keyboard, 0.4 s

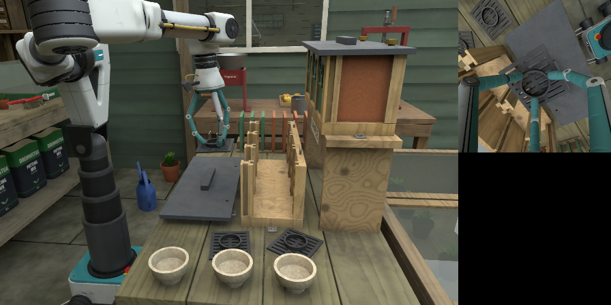R -46 298 875, 8 100 -2, -38 5 92, 51, tips 0 -31 199, 28 16 199, -28 17 199. Base. Camera 500, -1 36 93, 100 2 0

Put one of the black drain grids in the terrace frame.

> d59 r22 w67 l1 x15
